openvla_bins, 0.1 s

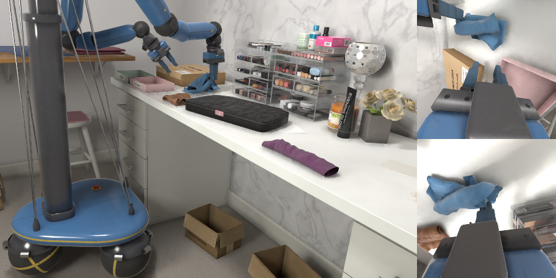R 26 -299 1807, 1 93 36, 85 -20 49, 2. L -177 -344 1781, 55 65 52, -67 72 -18, 36. Base. Camera 1126, 6 -94 -32

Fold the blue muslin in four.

128 128 128 128 128 128 9 131 132 125 134 138 129 98 128 128 128
